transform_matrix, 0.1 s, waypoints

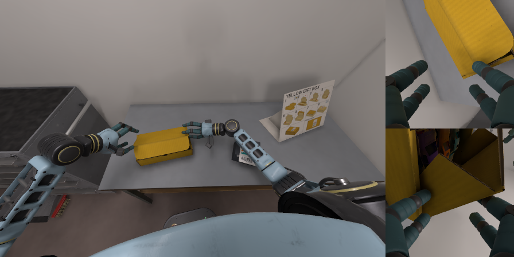R 506 -72 115, 34 89 -31, -18 38 91, 53, tips 18 -32 131, 19 37 131, -19 36 131, -19 -36 131. L 462 178 203, 53 -46 -71, -54 46 -70, 56, tips 18 36 131, 19 -36 131, -19 -36 131, -19 36 131. Base. Head -12 53. Camera 123 -15 654, 59 -13 -80, -21 -98 0
right matrix: -0.922 -0.181 0.343 0.506 0.255 0.384 0.887 -0.072 -0.292 0.905 -0.308 0.115; gripper: 0.053; thumb: 0.018 -0.032 0.131; index: 0.019 0.037 0.131; middle: -0.019 0.036 0.131; ring: -0.019 -0.036 0.131
left matrix: -0.653 -0.543 0.527 0.462 -0.757 0.465 -0.459 0.178 0.004 -0.699 -0.715 0.203; gripper: 0.056; thumb: 0.018 0.036 0.131; index: 0.019 -0.036 0.131; middle: -0.019 -0.036 0.131; ring: -0.019 0.036 0.131
base: 0.000 0.000 0.000
head: -0.214 0.927

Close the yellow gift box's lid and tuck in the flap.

right matrix: -0.925 -0.168 0.339 0.506 0.255 0.385 0.887 -0.071 -0.280 0.907 -0.314 0.109; gripper: 0.058; thumb: 0.019 -0.047 0.131; index: 0.019 0.027 0.130; ring: -0.019 -0.036 0.130
left matrix: -0.450 -0.696 0.560 0.448 -0.893 0.348 -0.286 0.126 0.005 -0.629 -0.778 0.209; thumb: 0.018 0.037 0.132; middle: -0.019 -0.035 0.131; ring: -0.019 0.037 0.131
base: 0.000 0.000 -0.001
head: -0.218 0.924
